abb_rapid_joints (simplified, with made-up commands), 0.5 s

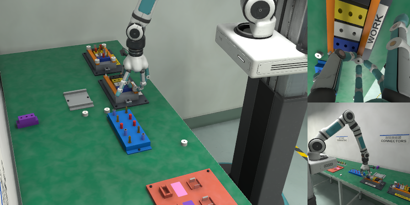R joints 20 42 117 0 21 -168, 480 -153 70, 0 0 -100, -85 53 0, 28, tips 0 -21 146, 109 -35 133, 13 18 146, -13 18 146, -112 -36 130. Torso joints 783. Base. Camera 797 1233 884, -23 -81 -53, -97 26 3
MoveAbsJ [20.1,42.2,116.9,0.2,20.9,-168.1], v10, fine, tool0;
g_MoveTo 27.6;
Set_thumb [0.0,-21.4,146.2];
Set_index [109.2,-35.4,132.5];
Set_middle [13.1,17.6,146.5];
Set_ring [-12.7,18.0,146.3];
Set_little [-111.5,-36.1,130.5];
Set_torso [783.5];
Set_base [0.0,0.0,0.0];

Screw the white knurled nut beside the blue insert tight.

MoveAbsJ [20.0,42.3,116.8,0.0,20.8,-161.9], v10, fine, tool0;
g_MoveTo 15.8;
Set_thumb [0.0,-15.5,146.1];
Set_index [112.9,-36.6,128.7];
Set_middle [8.8,11.9,146.7];
Set_ring [-8.6,12.2,146.5];
Set_little [-113.1,-36.7,128.8];
Set_base [0.0,0.1,0.0];
